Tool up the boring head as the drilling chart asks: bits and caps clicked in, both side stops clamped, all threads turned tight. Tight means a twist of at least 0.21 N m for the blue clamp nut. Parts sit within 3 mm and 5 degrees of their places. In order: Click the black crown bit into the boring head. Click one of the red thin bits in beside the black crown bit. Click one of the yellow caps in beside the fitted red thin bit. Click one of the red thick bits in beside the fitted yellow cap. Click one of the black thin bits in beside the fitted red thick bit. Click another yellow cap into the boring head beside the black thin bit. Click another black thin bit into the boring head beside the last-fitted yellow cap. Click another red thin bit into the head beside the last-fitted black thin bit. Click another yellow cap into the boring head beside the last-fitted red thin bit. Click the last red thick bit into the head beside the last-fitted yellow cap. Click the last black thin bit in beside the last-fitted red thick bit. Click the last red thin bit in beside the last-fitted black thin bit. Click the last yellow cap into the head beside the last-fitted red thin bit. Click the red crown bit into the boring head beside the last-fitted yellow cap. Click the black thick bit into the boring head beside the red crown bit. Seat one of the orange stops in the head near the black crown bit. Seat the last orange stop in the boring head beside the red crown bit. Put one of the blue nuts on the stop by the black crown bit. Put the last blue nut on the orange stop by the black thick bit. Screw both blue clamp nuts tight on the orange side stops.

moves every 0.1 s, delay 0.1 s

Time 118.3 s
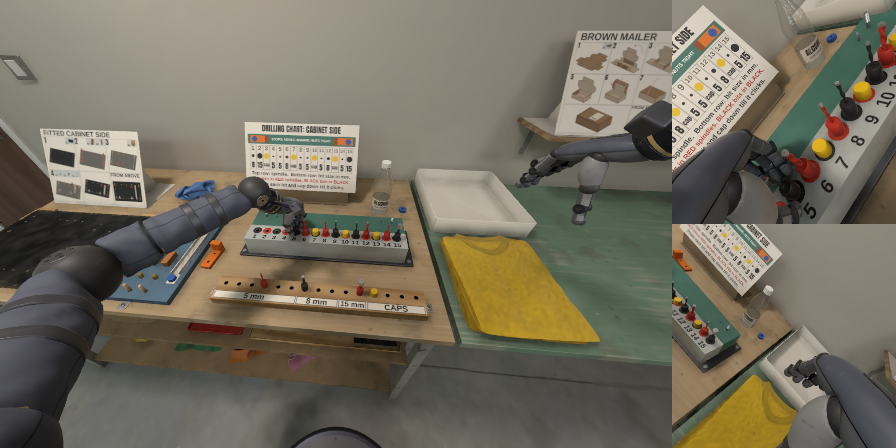C541 R598563339500600500482500598096t515488623i521606624m504606625r487607622l472604602e631524241 L467624384501600501455501411028t514475624i521431626m504432625r488431622l472429609e400576303

L500479500
L498466496
L495458489
L491466477
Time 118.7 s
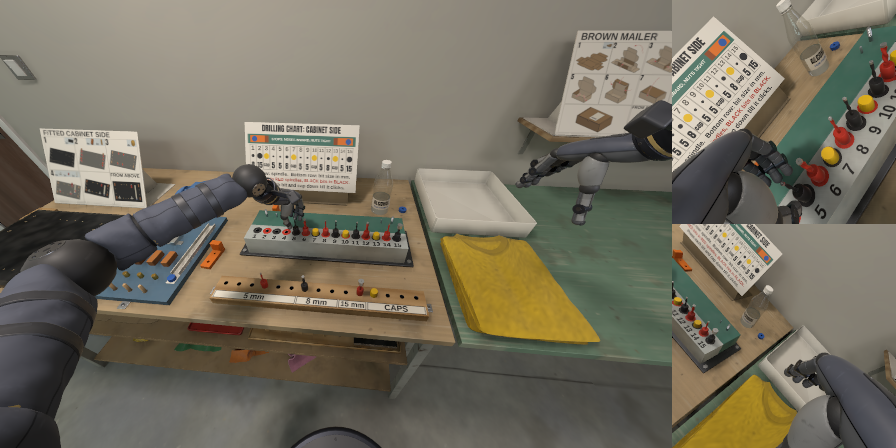C541 R598563339500600500482500598096t515488623i521606624m504606625r487607622l472604602e631524241 L466614383501600501455501411028t514475624i521431626m504432625r488431622l472429609e399573303

L484487463e471493480
L480504453e464498471
L478511450499500500500
L479512450
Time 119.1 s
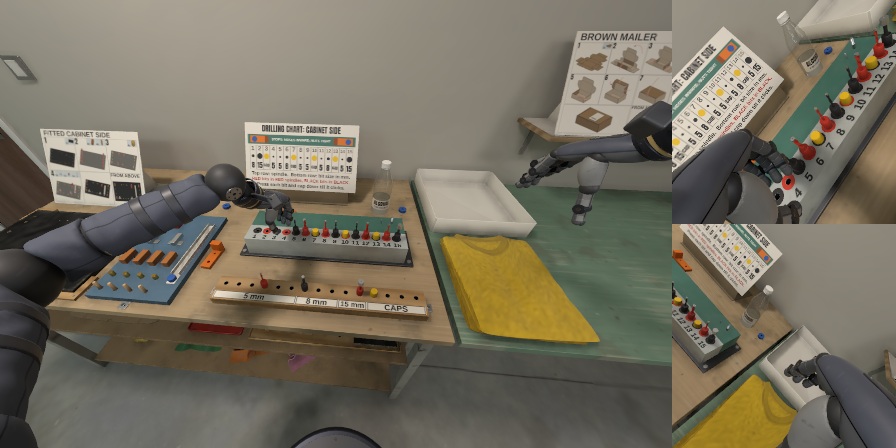C541 R598564339500600500482500598096t515488623i521606624m504606625r487607622l472604602e631524241 L459609367501600502455502411028t515475624i521431626m504432625r488431622l472429609e388569295

L479512450
L481518454
L484528461
L489538473
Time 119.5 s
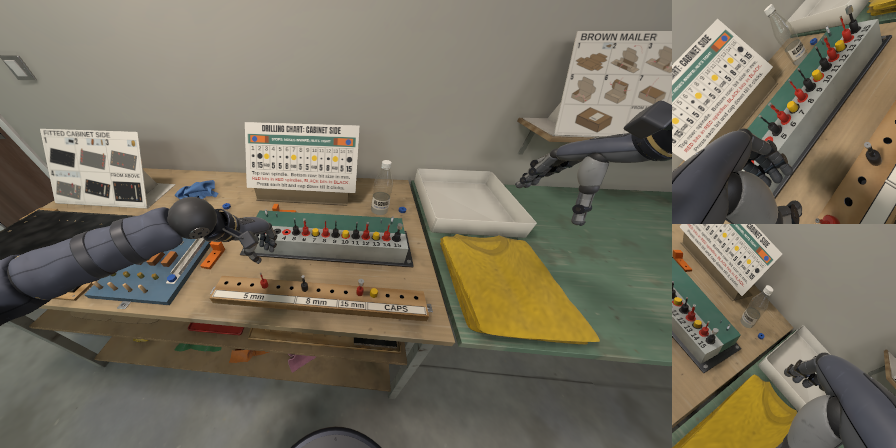C541 R598563339500600500482500598096t515488623i521606624m504606625r487607622l472604602e631524241 L451616347501600501455501411028t515475624i521431626m504432625r488431622l472429609e375570280

L495543488499500501500
L499540497e502511499
L501532500
L500520500
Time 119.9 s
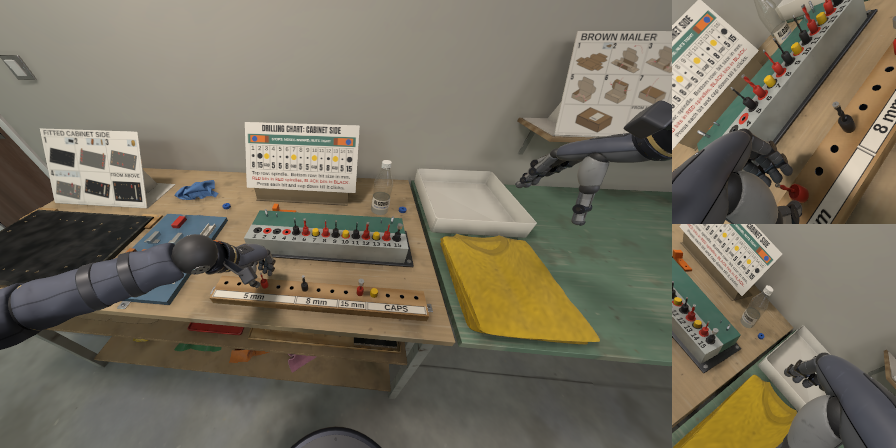C541 R598563339500600500482500598096t515488623i521606624m504606625r487607622l472604602e631524241 L449633342500600500455500411028t515475624i521431626m504432625r488431622l472429609e372575274

L500509499
hold
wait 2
Lt500496501i500505500m500504501r500506500l500505500
hold
